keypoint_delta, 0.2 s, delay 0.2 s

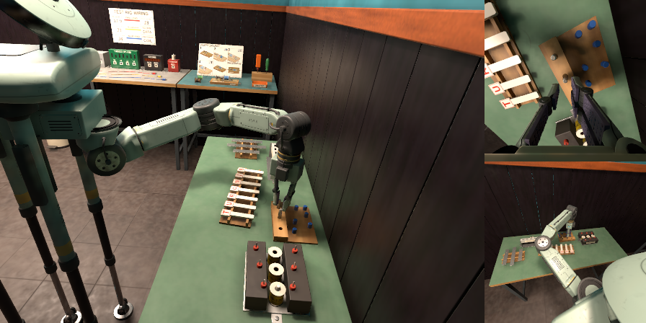R 149 515 691, 0 100 0, 88 0 -48, 21. Base. Camera 607, 3 49 87, 100 -6 0

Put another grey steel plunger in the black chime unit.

R500518499500501501500501501
